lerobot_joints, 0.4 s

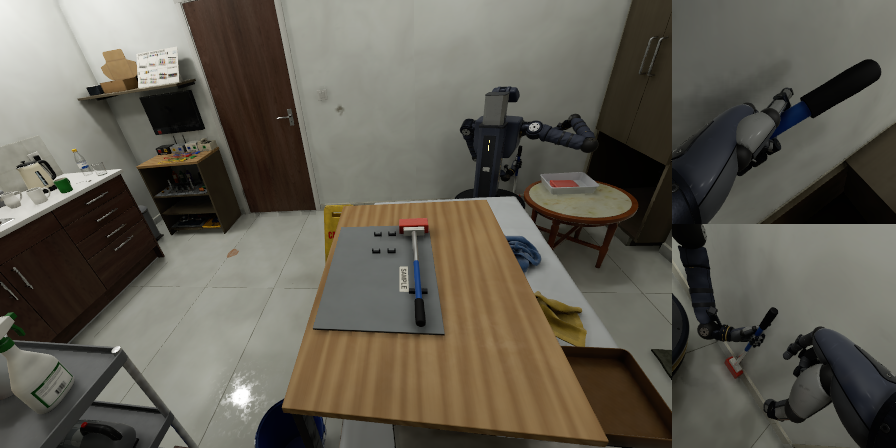R joints -39 73 52 131 108 -69 -29, 355 -310 668, 6 9 -99, 55 83 10, 41, tips 15 8 124, 15 85 125, 7 43 74, -10 40 66, -21 39 60. L joints 28 -5 -92 43 80 75 56, 488 -143 443, 44 -83 34, -82 -53 -21, 0, tips 64 -97 78, 23 -40 62, 6 -39 53, -12 -37 47, -28 -36 56. Torso joints 331. Base. Camera -2446 -568 1583, 62 59 -51, 61 -78 -14
{"right_j1.pos": -39.1, "right_j2.pos": 73.3, "right_j3.pos": 51.8, "right_j4.pos": 130.9, "right_j5.pos": 107.6, "right_j6.pos": -68.9, "right_j7.pos": -28.9, "right_grip.pos": 43, "right_thumb_x.pos": 15.1, "right_thumb_y.pos": 7.8, "right_thumb_z.pos": 123.9, "right_index_x.pos": 15.0, "right_index_y.pos": 85.2, "right_index_z.pos": 125.3, "right_middle_x.pos": 6.6, "right_middle_y.pos": 43.2, "right_middle_z.pos": 74.0, "right_ring_x.pos": -9.9, "right_ring_y.pos": 40.0, "right_ring_z.pos": 66.1, "right_little_x.pos": -21.5, "right_little_y.pos": 39.3, "right_little_z.pos": 59.7, "left_j1.pos": 28.0, "left_j2.pos": -5.0, "left_j3.pos": -92.4, "left_j4.pos": 42.8, "left_j5.pos": 80.0, "left_j6.pos": 75.0, "left_j7.pos": 55.7, "left_grip.pos": 0, "left_thumb_x.pos": 64.2, "left_thumb_y.pos": -97.0, "left_thumb_z.pos": 78.4, "left_index_x.pos": 22.6, "left_index_y.pos": -39.7, "left_index_z.pos": 61.7, "left_middle_x.pos": 5.7, "left_middle_y.pos": -39.1, "left_middle_z.pos": 52.6, "left_ring_x.pos": -11.9, "left_ring_y.pos": -37.2, "left_ring_z.pos": 46.9, "left_little_x.pos": -28.1, "left_little_y.pos": -35.7, "left_little_z.pos": 55.5, "t1.pos": 331.0, "forward.pos": 0.0, "left.pos": 0.0, "turn_left.pos": 0.0}

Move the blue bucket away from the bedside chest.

{"right_j1.pos": -39.1, "right_j2.pos": 73.2, "right_j3.pos": 51.9, "right_j4.pos": 131.0, "right_j5.pos": 107.7, "right_j6.pos": -69.0, "right_j7.pos": -28.9, "right_grip.pos": 44, "right_thumb_x.pos": 15.1, "right_thumb_y.pos": 7.9, "right_thumb_z.pos": 123.9, "right_index_x.pos": 15.0, "right_index_y.pos": 85.2, "right_index_z.pos": 125.3, "right_middle_x.pos": 6.6, "right_middle_y.pos": 44.0, "right_middle_z.pos": 73.4, "right_ring_x.pos": -10.0, "right_ring_y.pos": 40.8, "right_ring_z.pos": 66.0, "right_little_x.pos": -20.7, "right_little_y.pos": 39.3, "right_little_z.pos": 59.1, "left_j1.pos": 26.2, "left_j2.pos": 4.5, "left_j3.pos": -94.9, "left_j4.pos": 56.9, "left_j5.pos": 79.6, "left_j6.pos": 78.3, "left_j7.pos": 49.2, "left_grip.pos": 0, "left_thumb_x.pos": 64.4, "left_thumb_y.pos": -96.0, "left_thumb_z.pos": 79.8, "left_index_x.pos": 22.4, "left_index_y.pos": -40.8, "left_index_z.pos": 57.5, "left_middle_x.pos": 5.1, "left_middle_y.pos": -43.5, "left_middle_z.pos": 52.8, "left_ring_x.pos": -12.6, "left_ring_y.pos": -40.6, "left_ring_z.pos": 46.0, "left_little_x.pos": -28.7, "left_little_y.pos": -38.2, "left_little_z.pos": 52.1, "t1.pos": 330.7, "forward.pos": 0.0, "left.pos": 0.0, "turn_left.pos": 0.0}
